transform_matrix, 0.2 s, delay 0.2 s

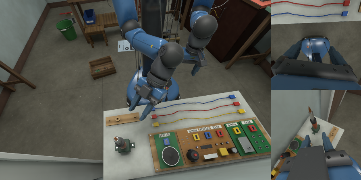R 587 -185 214, 46 -53 -71, -76 -66 0, 43. L 378 62 146, 7 -11 -99, -20 -98 9, 94. Base. Camera 750 -182 637, -52 0 -85, 10 99 -7
right matrix: 0.465 -0.755 0.462 0.587 -0.536 -0.655 -0.532 -0.185 0.704 0.000 -0.710 0.214; gripper: 0.043
left matrix: 0.978 -0.196 0.073 0.378 -0.188 -0.976 -0.106 0.062 0.092 0.090 -0.992 0.146; gripper: 0.094
base: 0.000 0.000 0.000

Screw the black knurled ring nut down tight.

right matrix: 0.474 -0.744 0.471 0.583 -0.528 -0.668 -0.524 -0.184 0.704 0.000 -0.710 0.217
